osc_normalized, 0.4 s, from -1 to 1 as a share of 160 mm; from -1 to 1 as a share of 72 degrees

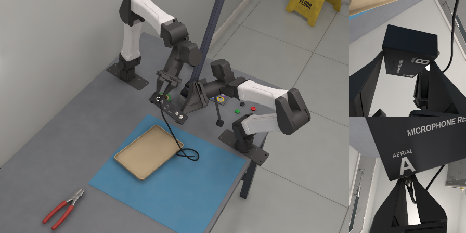R 250 22 219, 76 13 -63, -40 86 -31, 14. L 181 93 146, 82 -54 -21, 50 48 72, 74. Camera 1170 733 1395, -56 -38 -74, -62 79 6

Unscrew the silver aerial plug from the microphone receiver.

[-0.025, -0.014, 0.034, 0.292, 0.257, 0.413, 0.90, -0.003, -0.011, 0.014, -0.006, -0.002, -0.004, -0.85]
